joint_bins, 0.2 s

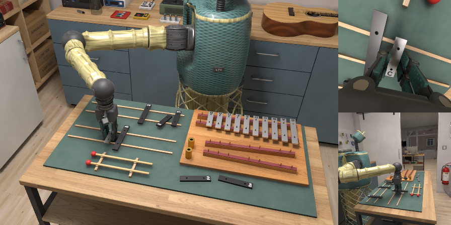R joints 106 81 77 112 94 91 -138, 614 -509 35, 0 1 -100, -19 -98 -1, 23. Torso joints 505. Base. Camera 1680 -252 977, -79 0 -61, -1 100 1

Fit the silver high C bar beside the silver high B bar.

134 127 130 127 132 135 129 32 128 128 128 128
